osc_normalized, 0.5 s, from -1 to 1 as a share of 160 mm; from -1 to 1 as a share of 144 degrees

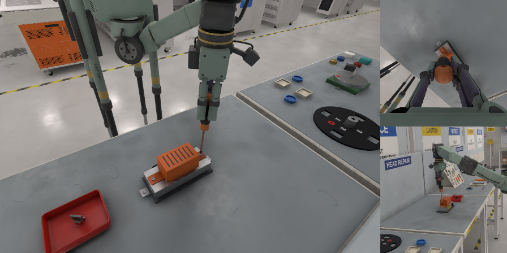R 722 -17 224, 0 0 -100, 79 -62 0, 31. Base. Camera 1000 -266 499, -60 44 -67, 56 83 4

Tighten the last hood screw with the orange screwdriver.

[0.000, -0.003, -0.056, 0.002, 0.002, -0.077, 1.00, 0.000, 0.000, 0.000]
